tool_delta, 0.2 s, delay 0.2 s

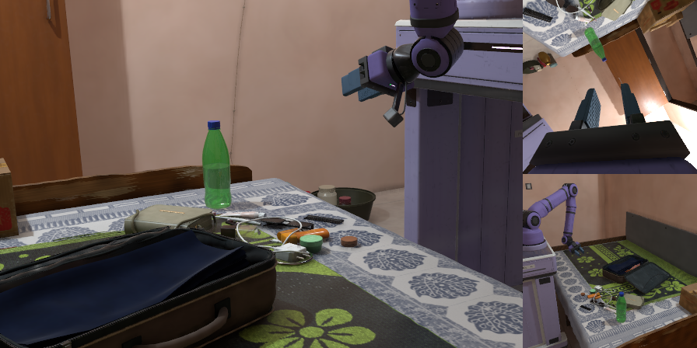R 177 161 1357, -67 39 63, -74 -34 -58, 35. Camera 511, -1 23 97, 100 4 0

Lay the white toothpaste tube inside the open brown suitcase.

R505472539532500516500
